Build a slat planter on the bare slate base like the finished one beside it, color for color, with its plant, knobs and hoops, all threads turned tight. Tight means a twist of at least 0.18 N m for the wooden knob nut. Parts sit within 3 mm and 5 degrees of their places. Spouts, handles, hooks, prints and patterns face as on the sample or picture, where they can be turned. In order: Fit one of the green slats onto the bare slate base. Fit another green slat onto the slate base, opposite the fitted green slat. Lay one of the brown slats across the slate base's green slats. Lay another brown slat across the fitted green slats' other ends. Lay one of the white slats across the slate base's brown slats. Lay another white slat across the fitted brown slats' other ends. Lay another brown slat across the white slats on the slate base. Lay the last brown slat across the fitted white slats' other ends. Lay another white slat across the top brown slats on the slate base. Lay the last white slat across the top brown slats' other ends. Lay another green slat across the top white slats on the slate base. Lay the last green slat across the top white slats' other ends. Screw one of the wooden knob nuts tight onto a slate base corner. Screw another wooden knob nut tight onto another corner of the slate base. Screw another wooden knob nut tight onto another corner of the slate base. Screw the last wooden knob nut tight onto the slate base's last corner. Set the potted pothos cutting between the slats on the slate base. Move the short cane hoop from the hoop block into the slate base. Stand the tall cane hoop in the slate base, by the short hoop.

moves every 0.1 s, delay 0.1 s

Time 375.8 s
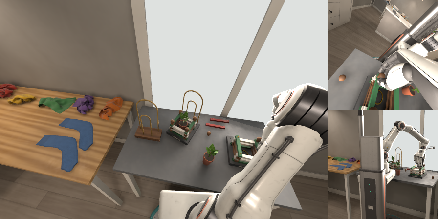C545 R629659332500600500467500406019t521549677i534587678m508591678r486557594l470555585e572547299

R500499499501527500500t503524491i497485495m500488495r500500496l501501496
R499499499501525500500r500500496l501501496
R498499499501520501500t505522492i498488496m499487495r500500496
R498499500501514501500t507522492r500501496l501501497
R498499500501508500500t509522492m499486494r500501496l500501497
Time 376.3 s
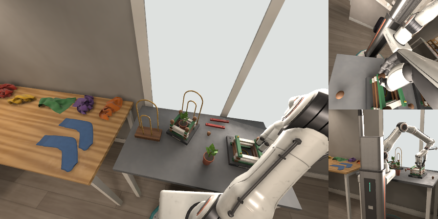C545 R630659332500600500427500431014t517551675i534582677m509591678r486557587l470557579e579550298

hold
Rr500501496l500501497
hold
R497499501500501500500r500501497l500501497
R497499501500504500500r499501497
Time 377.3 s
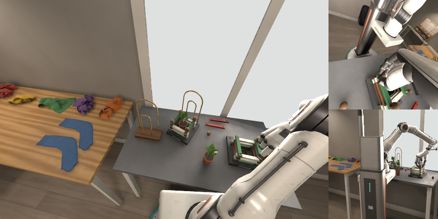C545 R630659331500600499411500455010t525554675i534579677m508592678r485560580l469560572e581551296

R497498503501508500500t498518494i498494498
hold
R497499504
hold
Rt499514495i499496499m499487495
Rt500505498i500499499m500495498
Rt500499500i500501500m500501500
Rt500499500i500501500m500501500
R497499503501499500500t499498500i499501500m500502500
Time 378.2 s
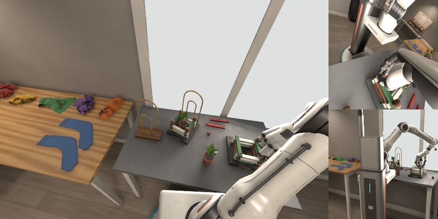C545 R630659331500600499407500464012t525553675i534580677m509592678r486561579l469560572e582550294

R497499503501497500500t499498500i499501500m500502500
R498499502500494500500t499493500i499506500m500504500r500499502l500499502
R499500502500487500500t497492500i499507499m500502499l501496504
R499500502501478500500t497492501i499508500m500499500r500497508l502495506
R498499501500467500500t498496501i499506500m500496500r500498505l501499505
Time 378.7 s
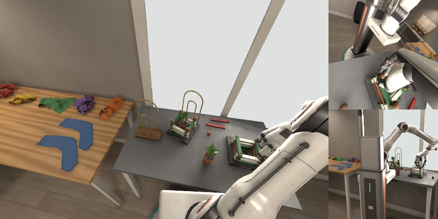C545 R629659331500600500411500455026t524545676i534589678m509597678r486560581l468558574e582550295

R498499501500458500500i500503501m500496500r500496506l501500504
R498499501500454499500i500499500r500497505l501500502
R498499500499454499500l500500502
R498499500499454499500r500500503l500500502
R498499500499456499500r500501502l500500502
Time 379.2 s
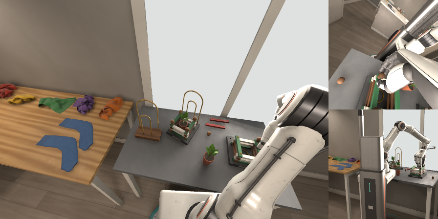C545 R629659332500600501466501406030t522541677i533593678m509592678r486555590l470556580e572546298

R498499500499465500500t499500500r500501502l501500502
R498499500499476500500r500501502l501500503
R499499500500487499500r500501502
R499499500500496499500
hold
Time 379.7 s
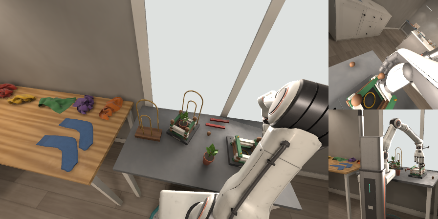C545 R628659333500600500521500402030t521541677i533592678m509592678r486556593l470556583e562540294

hold
Rt500505500i500496500m500495500
hold
R500499499500501500500t500505500m500495500
Rt500504500i500496500m500500499
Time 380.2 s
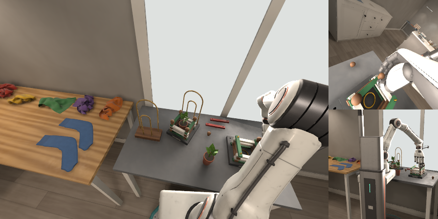C545 R628659333500600500522500402024t521545677i533589678m509590679r486557594l470556584e562540294

R500499500500502500500t500504500
R499499500500504500500t500504500i500496500
R500499500500508500500t500504499i500499500m500496499r500500499
R500500499500512500500t501512496i499494498m500491497r500501496l500500497
R500500499500516500500t502518493i498491496m500488496r500500496l501500496
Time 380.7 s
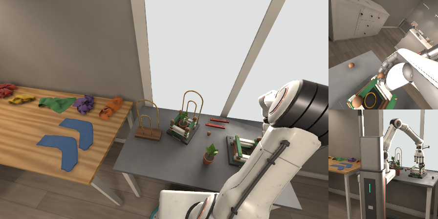C545 R628658333500600500515500401019t521548677i534587678m509591678r486557594l470556584e563541295

R500499500500520500500t503519493r500500496
R500499499501522500500t504519494i499492497m499488496r500500496l501501496
R500499499501522500500t505519494m499487496r500500496
R500499499500522500500r500501496l501501497
R499499499500522500500t505519494i498492498m499486495r499501496l500501497
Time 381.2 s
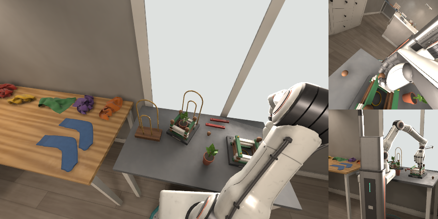C545 R629659332501600500478500403015t520550676i534585677m509590678r486557587l470557578e570545298

R499499499500517500500t505522493i498492498m499484494r499501496l500501497
R499499499501512501500t507523492i498491497m499484493r499501496l500501497
R498500500501506501500t505523492m499483493r500501497l500501497
Rr500502498
hold
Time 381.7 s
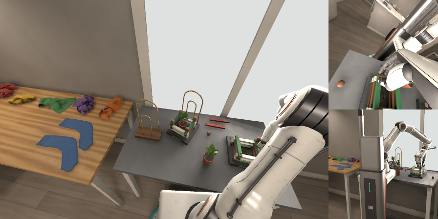C545 R629659332500600500452500412014t521551676i534583677m509590679r486558582l469558574e575548299

Rr499502499
R497499500500501500500
R497499500500504500500
R497499500500508500500
R498499500500515500500
R498499500500521500500
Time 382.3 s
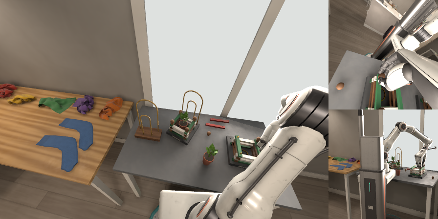C545 R629659332500600500447500415014t521551676i534582677m508590679r485560580l469559573e575549299

R497499500501519500500m500482492r500501499
R497499500501514500500
R497499501501509500500
hold
hold
